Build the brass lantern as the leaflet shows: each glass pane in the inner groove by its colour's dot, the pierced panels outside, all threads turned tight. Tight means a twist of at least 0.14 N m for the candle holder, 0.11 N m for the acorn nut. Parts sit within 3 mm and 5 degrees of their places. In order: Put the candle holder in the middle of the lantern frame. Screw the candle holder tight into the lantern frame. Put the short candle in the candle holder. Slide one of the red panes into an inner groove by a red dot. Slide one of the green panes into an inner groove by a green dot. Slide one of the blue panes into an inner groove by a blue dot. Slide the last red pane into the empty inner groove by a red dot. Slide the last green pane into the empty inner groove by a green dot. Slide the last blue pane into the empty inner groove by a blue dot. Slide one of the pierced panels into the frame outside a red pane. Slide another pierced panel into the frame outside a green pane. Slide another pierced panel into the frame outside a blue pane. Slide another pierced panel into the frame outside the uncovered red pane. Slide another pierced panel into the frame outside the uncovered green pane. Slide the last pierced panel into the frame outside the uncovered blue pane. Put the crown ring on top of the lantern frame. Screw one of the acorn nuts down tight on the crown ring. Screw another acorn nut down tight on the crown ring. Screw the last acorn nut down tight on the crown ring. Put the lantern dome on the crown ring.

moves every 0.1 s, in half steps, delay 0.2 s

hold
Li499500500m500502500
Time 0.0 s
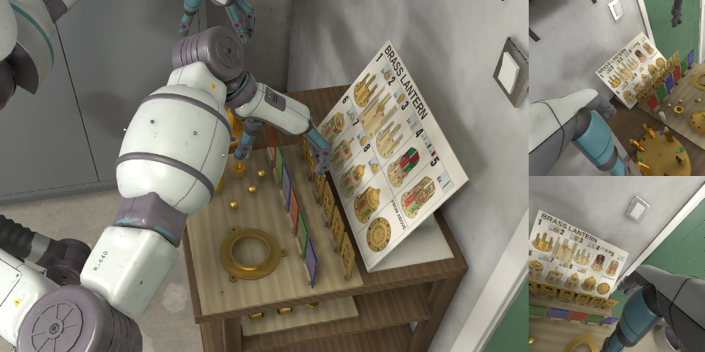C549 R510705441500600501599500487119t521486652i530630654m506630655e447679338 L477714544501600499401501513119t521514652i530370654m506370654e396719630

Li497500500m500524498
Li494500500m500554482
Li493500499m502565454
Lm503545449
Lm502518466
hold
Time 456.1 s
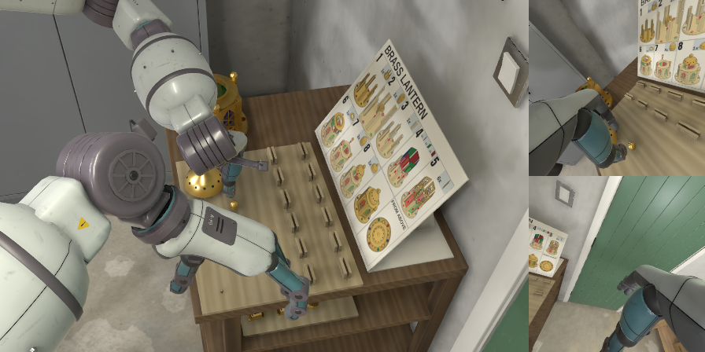C549 R493671352500600500599500486119t521486652i530630654m506630655e395632266 L488753467500600499487499401018t522468653i523415655m508446593e426684535

L500500500
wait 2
L500516500e506488499
L500534500e512480498
L500544502e511480494
L501550504500500498500e511484492
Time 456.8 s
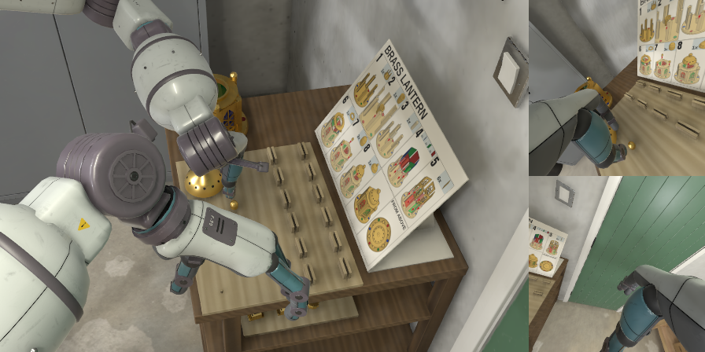C549 R493671352500600500599500486119t521486652i530630654m506630655e395632266 L489755467500600499487499401018t522468653i523415655m508446593e427682535

L503546504e505496491
L498546500500500500500e498516490
L500534500e499516492
L500526498
L500512500
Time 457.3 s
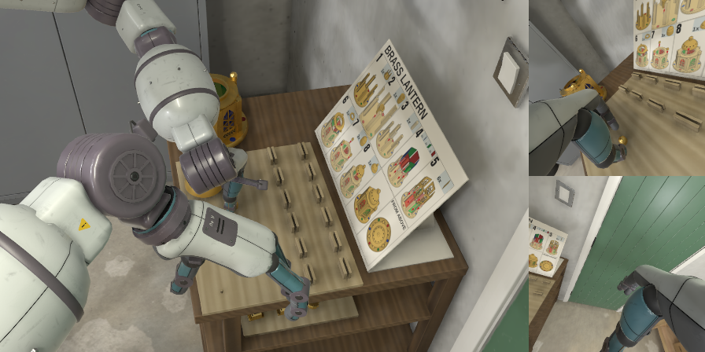C549 R493671352500600500599500486119t521486652i530630654m506630655e395632266 L489769467500600499487499401018t522468653i523415655m508446593e428682532

hold
hold
hold
hold
Li500501500
Lt499497500i500504500
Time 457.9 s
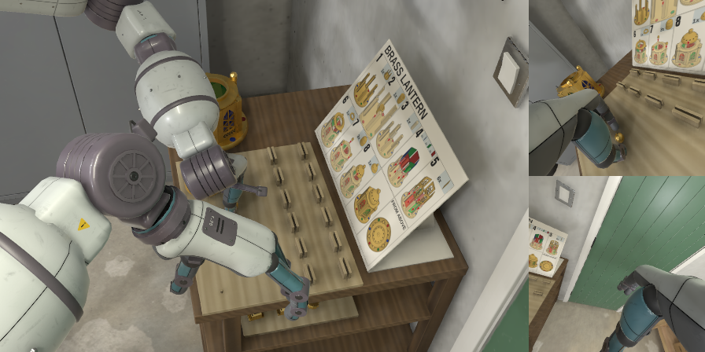C549 R493671352500600500599500486119t521486652i530630654m506630655e395632266 L489770467500600499487499401017t522468653i523416655m508446593e428683532

hold
Lt499497500i500504500
Lt500497500i500504500
Li500504500
Lt500497500i500505500
Lt500497500i500505500
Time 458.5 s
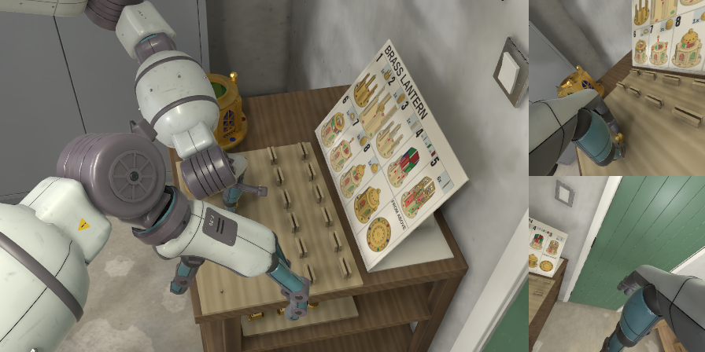C549 R493671352500600500599500486119t521486652i530630654m506630655e395632266 L489770467500600499487499401010t521464653i523422655m508446593e428683532

Lt500497500i501505500
Lt500497500i501505500
Lt500501500i500502499
Lt500497499i500504498m500500498
Lt501495499i501505498m500501496
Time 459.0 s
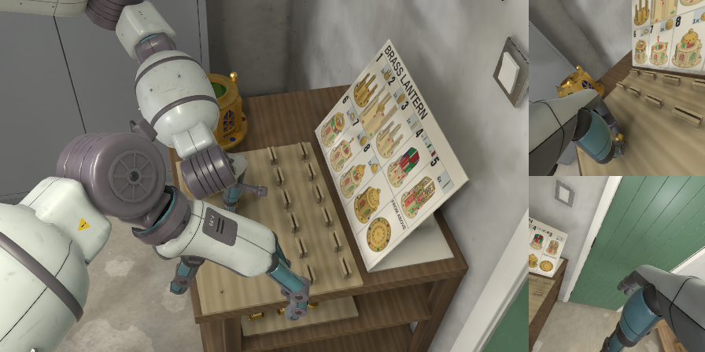C549 R493671352500600500599500486119t521486652i530630654m506630655e395632266 L489770467500600499487499401006t521463653i524427655m508446593e428683532

Lt501494499
Lm500500496
Lm500500496
Lm500500496
L500498500m500500496
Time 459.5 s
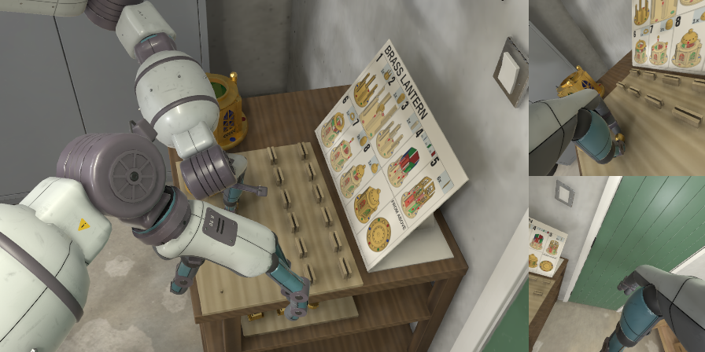C549 R493671352500600500599500486119t521486652i530630654m506630655e395632266 L489770467500600499487499401004t521461653i524427654m508446587e428683532

L500484500
L500466502i500504499m500499497
L497452509
L493446517e498470525
L484438535500498500500e499444541
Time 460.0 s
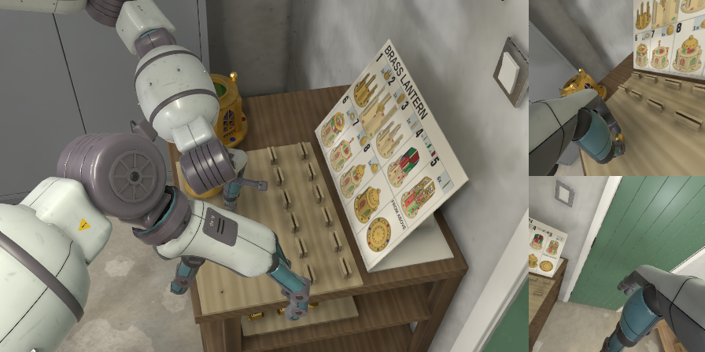C549 R493671352500600500599500486119t521486652i530630654m506630655e395632266 L488762468501600499487499401005t521461653i524427655m508445582e428680534

L479430552500496500500e497418553
L475436563500496502500e492406556
L471444568e480422560
L466448575500496502500e467440567
L462452586500494502500e461430570
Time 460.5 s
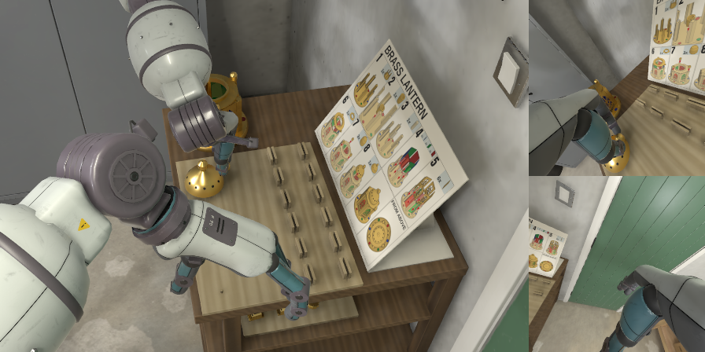C549 R493671352500600500599500486119t521486652i530630654m506630655e395632266 L482745483501600499489500401005t521461653i524427655m508445582e425661548

L465450589500494502500e454428571
L463456590e443448571
L459472592500496502500e436470572
L460484596500494502500e429480569
L461494600500494502500e424486566
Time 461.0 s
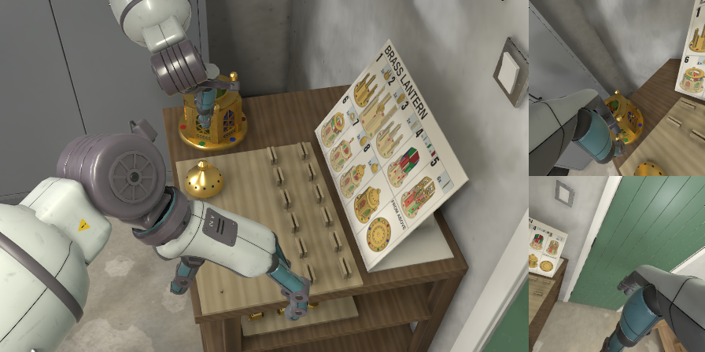C549 R493671352500600500599500486119t521486652i530630654m506630655e395632266 L471735508501600499494500400005t521461653i524427655m508445582e411646568

L461496600500494500500e420486563
L459502592500494502500e423490556
L464500583e429490547
L471502568500496500500e441492537
L479506552
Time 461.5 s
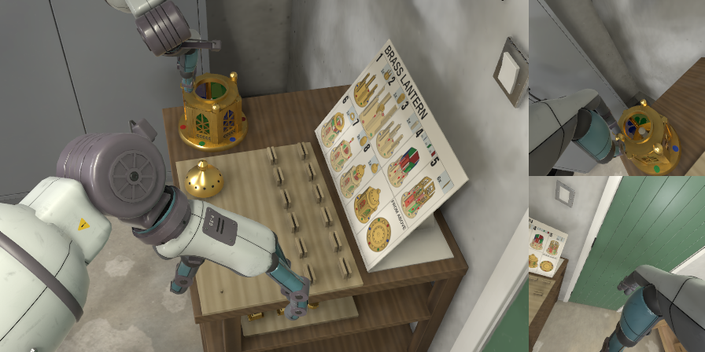C549 R493671352500600500599500486119t521486652i530630654m506630655e395632266 L461734531501600499498499400005t521461653i524427655m508445582e389643584

L487512531502498500500
L494518513
L499514504
hold
hold
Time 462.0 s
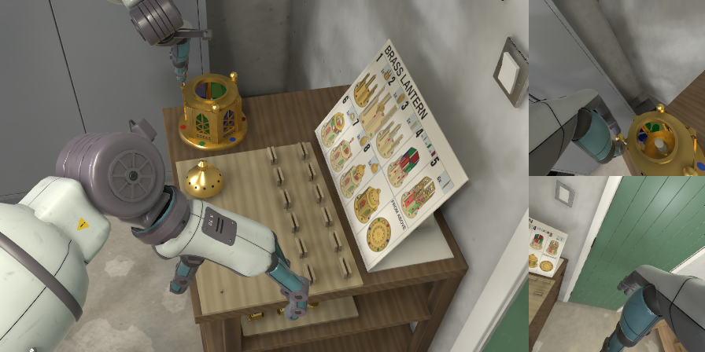C549 R493671352500600500599500486119t521486652i530630654m506630655e395632266 L458738539501600500499500400005t521461653i524427655m508445582e383644588

hold
L500510500500500502500t501494499m500499499
L500518498499500504500
L500520498
L502514500
L500508500
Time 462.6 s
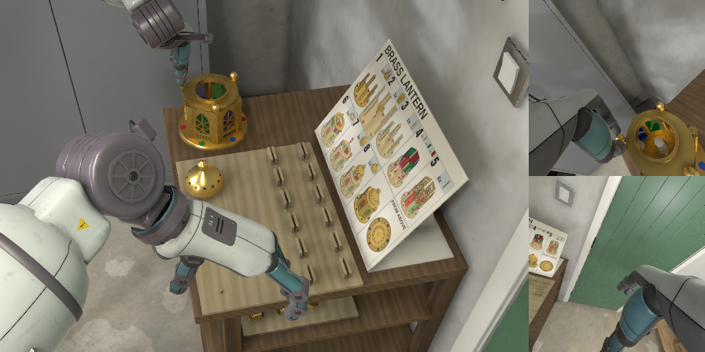C549 R493671352500600500599500486119t521486652i530630654m506630655e395632266 L458740539499600499499499400005t521461653i524427655m508444581e384646588

hold
hold
hold
hold
hold
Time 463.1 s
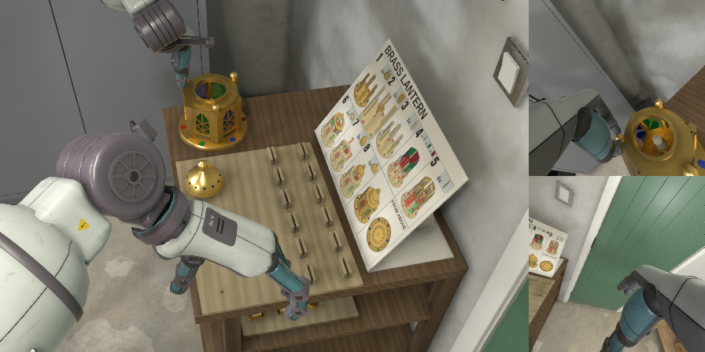C549 R493671352500600500599500486119t521486652i530630654m506630655e395632266 L458741539499600499499499400005t521461653i524427655m508444581e384646587

L500500502
hold
L498500502
hold
hold
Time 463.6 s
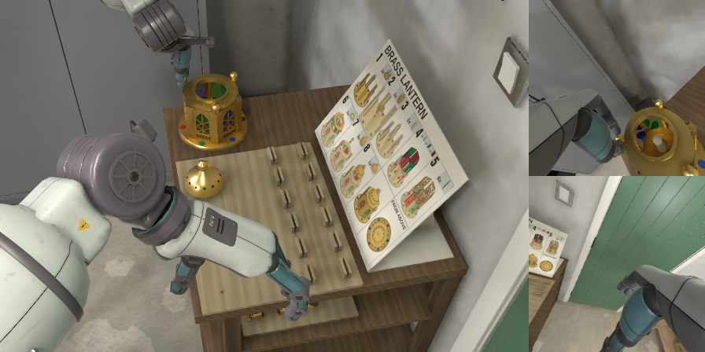C549 R493671352500600500599500486119t521486652i530630654m506630655e395632266 L458741539499600499499499400005t521461653i524427655m508444581e384646588

hold
L500504502
L500508502
L500508500
hold
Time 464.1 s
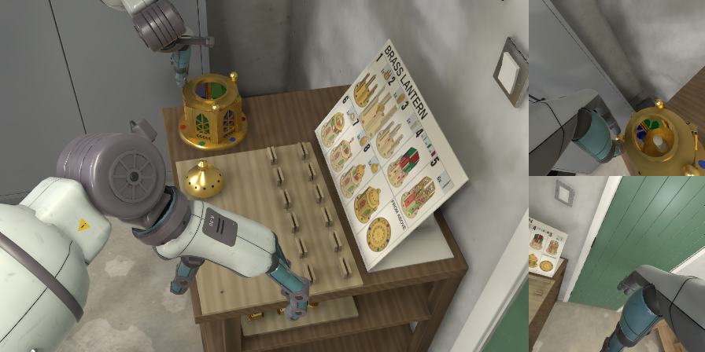C549 R493671352500600500599500486119t521486652i530630654m506630655e395632266 L458742539499600499499499400005t521462653i524428654m508444581e384646588

hold
L502502500500502498500t502492498i501505499
L502502498500504498500t502487496i501509497
L502502498500508498500t502485496i502512497m500500499e498492500
L502502498500514498500i502513496m500500498
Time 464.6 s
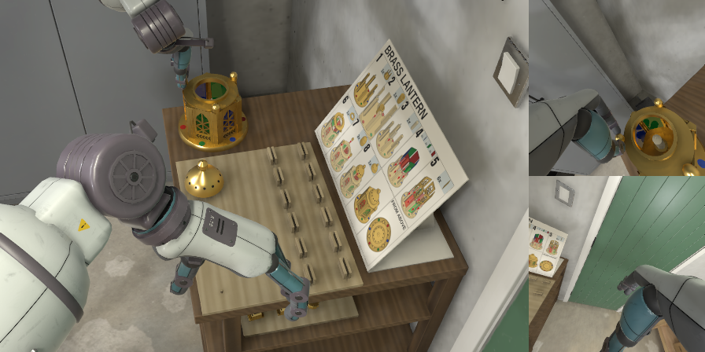C549 R493671352500600500599500486119t521486652i530630654m506630655e395632266 L458742539500600499497499400004t522460653i524427655m508444581e383647588

L502502500500524498500t502486496
L500504500500538500500
L502504500500554500500e459484519
L502504500500570500500
L500502500498588498500e415478535
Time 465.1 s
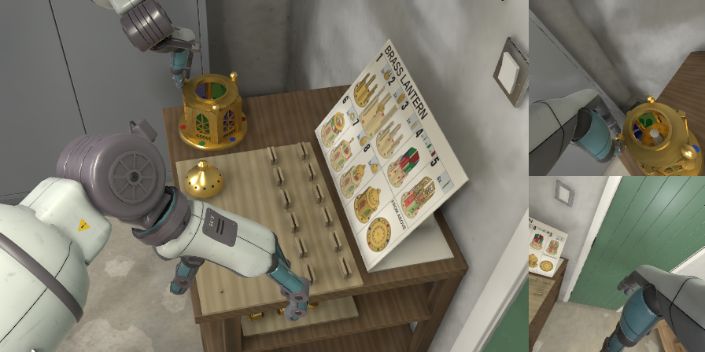C549 R493671352500600500599500486119t521486652i530630654m506630655e395632266 L458742539500600500462500407003t521459653i524427655m508444579e378643590

L500504500498602498500
L500502500498606498500e394480533
L500502500498604498500
L500504498496594499500e428476517
L498504498496584499500
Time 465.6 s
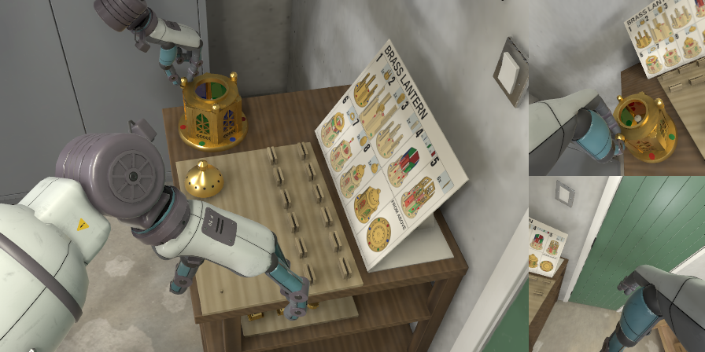C549 R493671352500600500599500486119t521486652i530630654m506630655e395632266 L458742539500600501403500475003t521459653i524427655m508444579e354637598

L498502498496574499500e482462501
L498504498496566501500
L500504498496558501500
L500502500498546500500e540436483
L498502500498534500500e530462487
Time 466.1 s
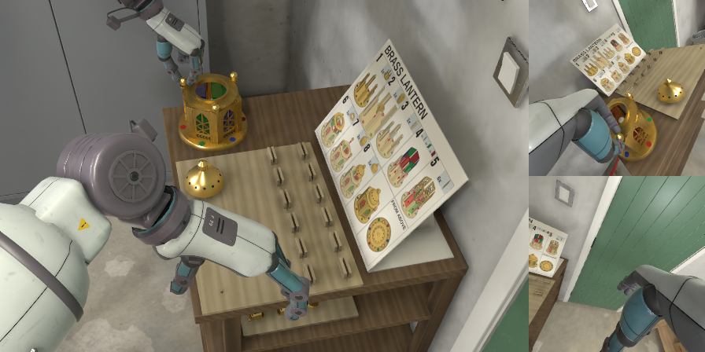C549 R493671352500600500599500486119t521486652i530630654m506630655e395632266 L459742539501600500406501533003t520458652i524426655m508444579e353625598

L498504500498528500500e517486493
L500504500500526500500e504510501
L500502500500530502500e491538508
L500504498500536502500e478568514
L500502500498542500500
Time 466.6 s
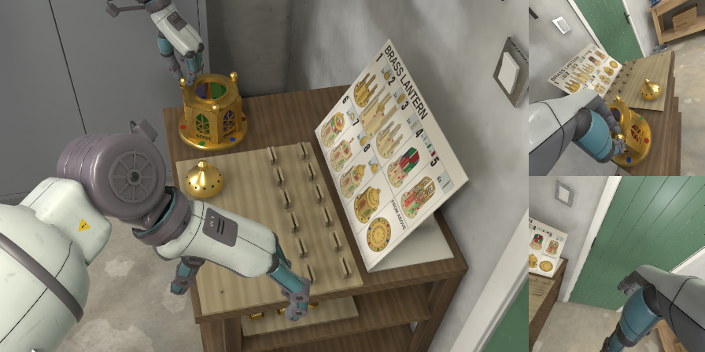C549 R493671352500600500599500486119t521486652i530630654m506630655e395632266 L459742539501600500419501559003t521458652i524426655m508444579e355623597

L498502500498546500500
L498502500498556500500
L498504500500566502500e533534492
L498504500500576502500
L500502500500584502500t503489497e572520479
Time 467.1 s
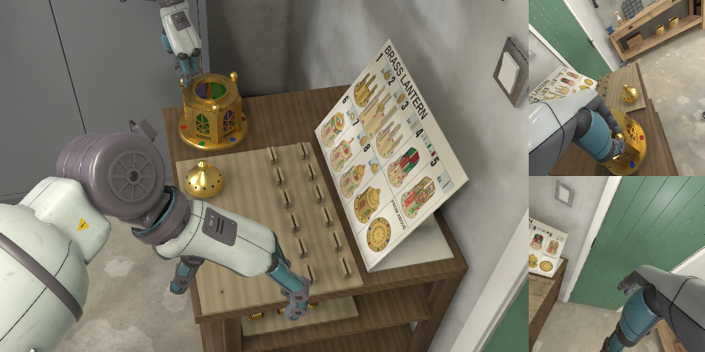C549 R493671352500600500599500486119t521486652i530630654m506630655e395632266 L459742539502600500463500593002t521458652i524426655m508444579e356638598

L500504500498592502500
L500502500500600502500e595510465
L498502500503604504500e602500458
L498502500503606504500e602496454
L498502500503608504500
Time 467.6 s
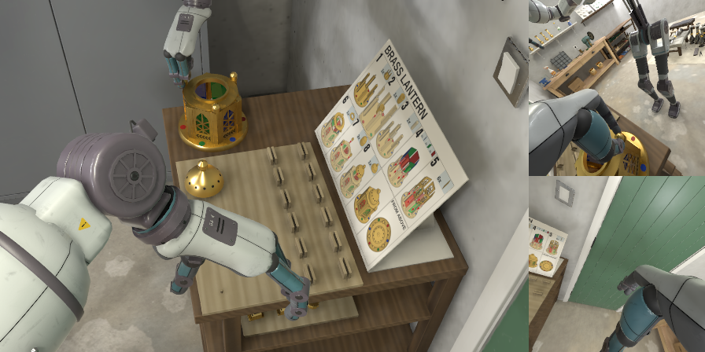C549 R493671352500600500599500486119t521486652i530630654m506630655e395632266 L459742538503600499551500586003t521458652i524426655m508444579e377641591

L498502500504608501500e583490451
L498502502504608501500
L498502502504602501500e560480459
L500504502505572503500
L500502502504542501500
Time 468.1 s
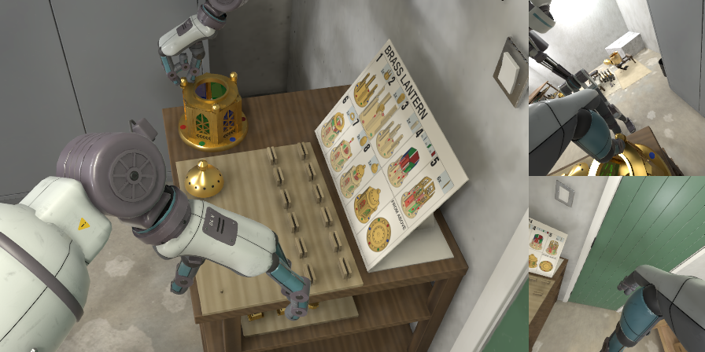C549 R493671352500600500599500486119t521486652i530630654m506630655e395632266 L458742538502600497600499506003t522459653i524427655m508444579e396639580

L501502504504526501500
L501502504504520499500
L500502502504512499500
hold
hold
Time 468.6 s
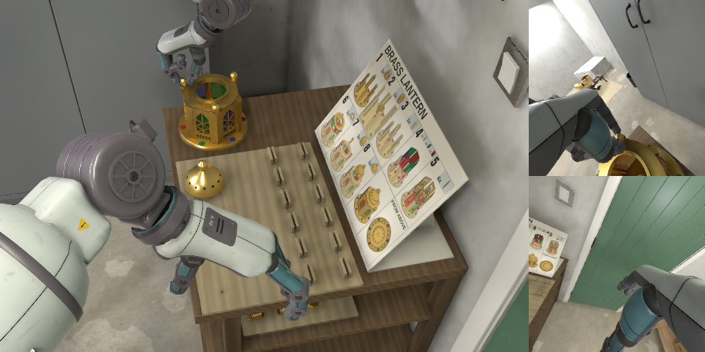C549 R493671352500600500599500486119t521486652i530630654m506630655e395632266 L458742538501600499599499486003t522459653i524427655m508444579e399637578

hold
L501502504500498500500t502491498i502511497
L501502504500496500500t501497499i501504499
L501500504502488500500t500501500i500499500
L501498504502478500500e496498503
L503498504500460500500
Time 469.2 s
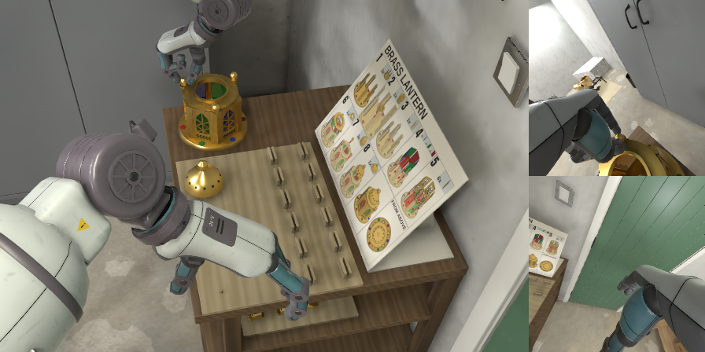C549 R493671352500600500599500486119t521486652i530630654m506630655e395632266 L458742538501600499599499489004t522460653i524426655m508444579e399637578

L502498502500444500500t501500500i500499500
L500500500500420500500t500503500i499497500e468514524
L500500502500402500500t500504500i499496500
L500500502498394500500i499496500m500500501e432512542
L500500502498392498500m500502505
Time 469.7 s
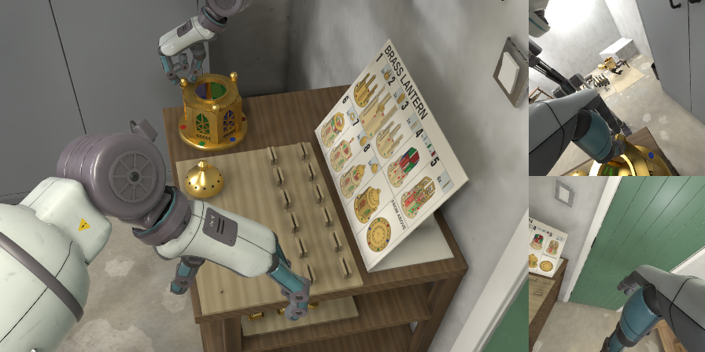C549 R493671352500600500599500486119t521486652i530630654m506630655e395632266 L459742538501600501587499550009t521463653i523422655m508444579e392640583

L500498502498392498500m500501505e409502546
L499498504498392498500m500501509
L500496502498394498500e399494540
L498500500498400498500m500499505
L500498502497408496500m500500503e413482527
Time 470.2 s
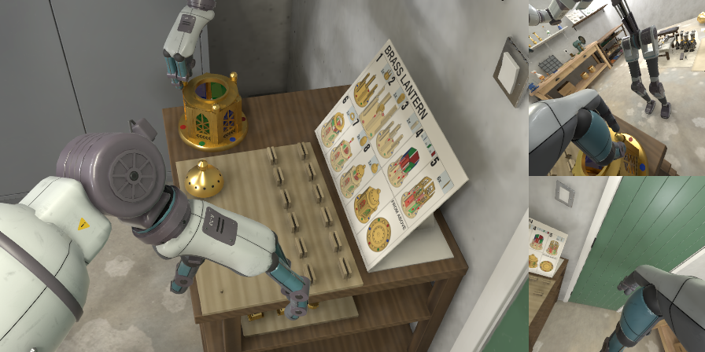C549 R493671352500600500599500486119t521486652i530630654m506630655e395632266 L459742539500600501513499599011t522464653i523420655m509446587e369640594

L500500502499414496500m500500503
L500498500499426496500e436490515
L500498498499436496500
L498498498499444496500
L500498498500454498500
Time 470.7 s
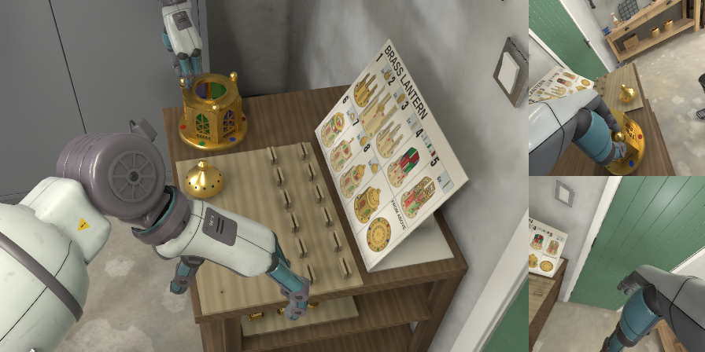C549 R493671352500600500599500486119t521486652i530630654m506630655e395632266 L459742540499600500438500579011t522464653i523420655m509446592e352636599

L500498498500458498500e480494503
L500500498500458498500i500500499e471516507
L498500498500458498500e472534505
L500500498500460498500e470544505
L500498500502456498500
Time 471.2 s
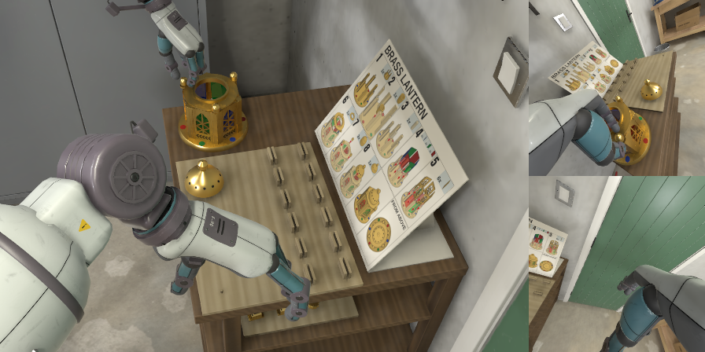C549 R493671352500600500599500486119t521486652i530630654m506630655e395632266 L458742539500600499409500542011t522464653i523420655m509446593e346636600

L498502502502448500500
L502498500502442500500
L502500500502436500500
L500500500502428500500
L498500500502420500500
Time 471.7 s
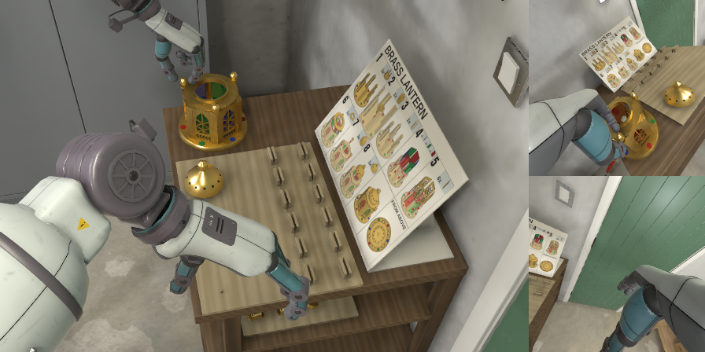C549 R493671352500600500599500486119t521486652i530630654m506630655e395632266 L458741539500600499400500493011t522464653i523420654m509446593e344646600

L500500498502408500500e574526483
L499502496502398502500
L499502496504394501500e612530466
L499504496505398503500e613526462
L502500498505418503500e595514465
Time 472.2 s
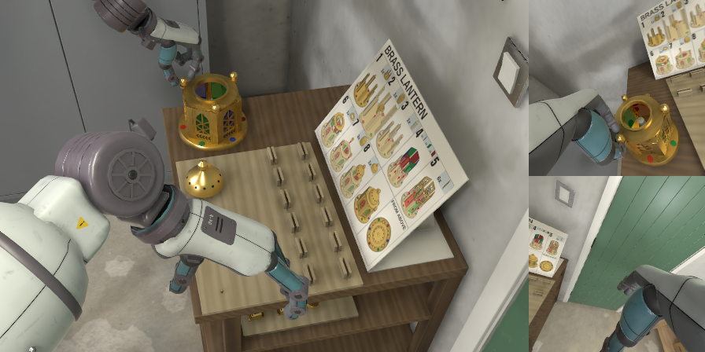C549 R493671352500600500599500486119t521486652i530630654m506630655e395632266 L458742539502600497435499424011t522464653i523420654m509446593e362653595

L500500498503438506500
L498502498503452506500
L498504498503464504500e537512481
L498504498501480504500
hold
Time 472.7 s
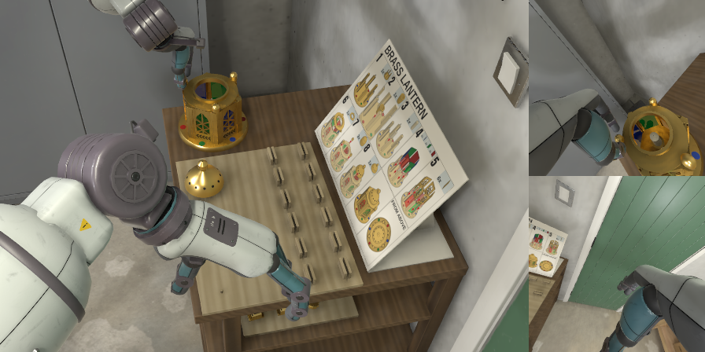C549 R493671352500600500599500486119t521486652i530630654m506630655e395632266 L458742539502600499497499400011t522464653i523420654m509446593e378658589

L500502498500500502500
hold
Lt500500501
Lt500497501i500503501
L500500498502504500500t500496500
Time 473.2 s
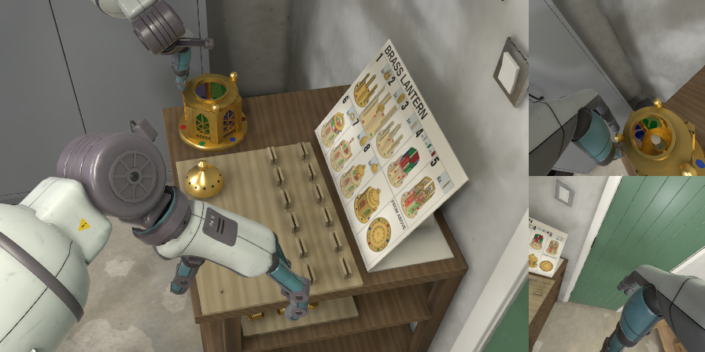C549 R493671352500600500599500486119t521486652i530630654m506630655e395632266 L458743539501600499500499400011t522464653i523420654m509446593e379658588

L500502498502510500500t500494500i501505500
L500502500500516500500t500498499i501503499
L500500502500526500500t500495499i501506499m500500499
L500498502500538500500t501490497i502510497m500500496
L498500500500554500500t501485496i502514496e455476522
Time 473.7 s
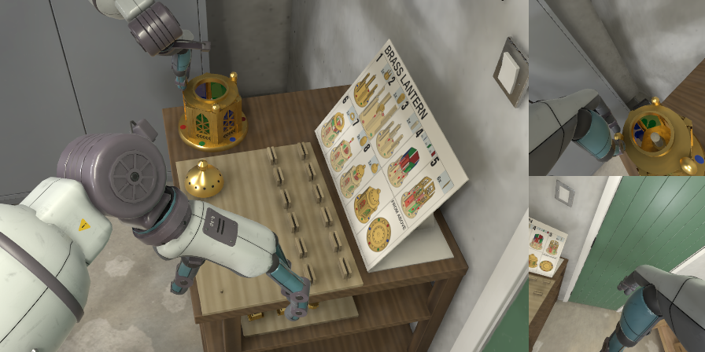C549 R493671352500600500599500486119t521486652i530630654m506630655e395632266 L458743539500600500487500401005t522460653i524425655m509446592e377657589

L498500500498570500500m500500496
L500500500498588500500m500500496e413468536
L498500502498602498500m500500496
L498498502498604498500m500500496e394470531
L498500502498600498500m500500496
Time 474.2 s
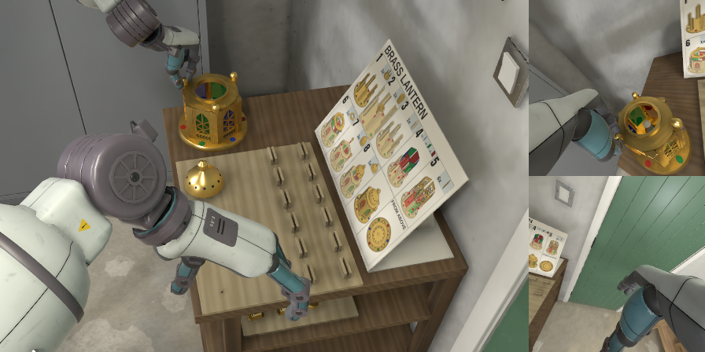C549 R493671352500600500599500486119t521486652i530630654m506630655e395632266 L458743539499600501425500434002t521459653i524426655m509446586e359650597

L500500502496590499500
L498500502496578499500m500500496e451472511
L498500502496568499500
L500500502496560501500
L500500502496552501500m500499499
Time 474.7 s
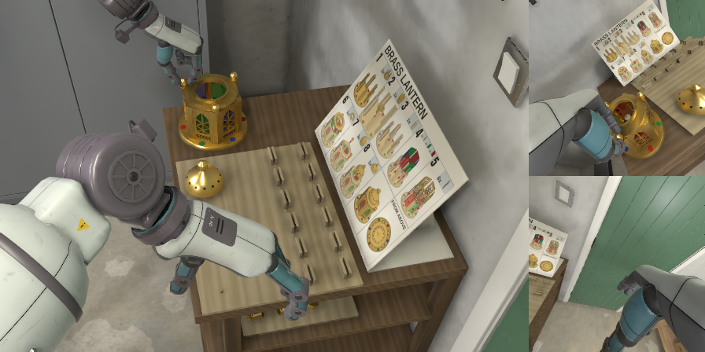C549 R493671352500600500599500486119t521486652i530630654m506630655e395632266 L458742539500600501400500503002t522458653i524426655m509445580e344643600

L500500502498548500500e516460497
L500500502498544500500
L502500502498542500500
L502500502498542500500
L502500502498544502500e508526499
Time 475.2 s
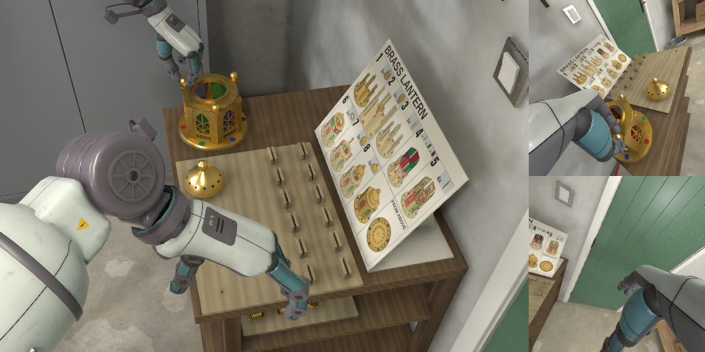C549 R493671352500600500599500486119t521486652i530630654m506630655e395632266 L458742539501600501412501548003t522458653i524426655m509445579e348635600

L502500502498546502500e504550499
L502500500498550500500e508550499
L502500500498558500500
L502500500500568502500
L504500499500578502500
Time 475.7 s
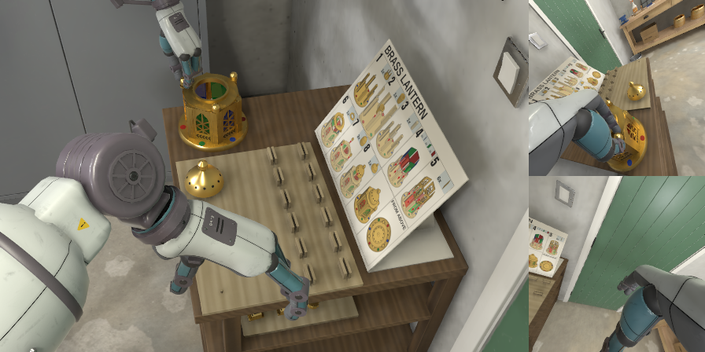C549 R493671352500600500599500486119t521486652i530630654m506630655e395632266 L459742539501600500447500585003t522458653i524426655m509445579e351644599

L502500500498586502500e579514478
L502500498498594502500
L504500497501602504500e601506464
L502500498503606504500
L502498498503606504500e600498454
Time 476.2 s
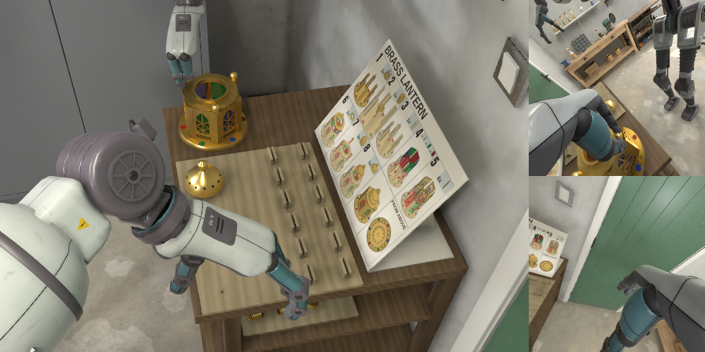C549 R493671353500600500599500486119t521486652i530630654m506630655e395632266 L459743539502600500527500596003t522458653i524426655m509445579e371648593

L501498496503608504500
L501498496503608504500e587480452
L499500496503608504500e578468456
L499498496505598503500
L500498498504566501500
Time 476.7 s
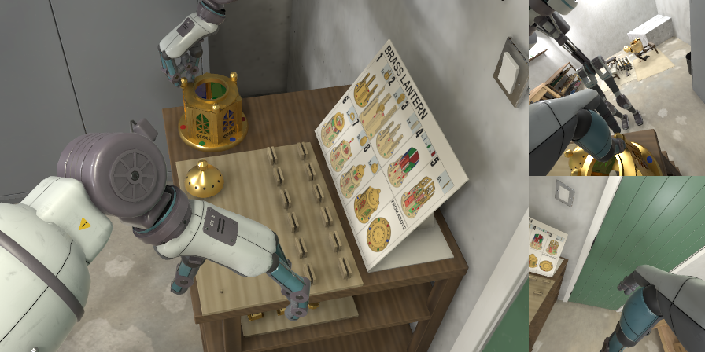C549 R493671352500600500599500486119t521486652i530630654m506630655e395632266 L458743538502600498596499528003t522458653i524426655m509445579e393645582

L500498498502538502500e520490488
L500498498502526502500
L500500498502520502500
L500498498500512502500
L500498498500504500500t501488496i502512496
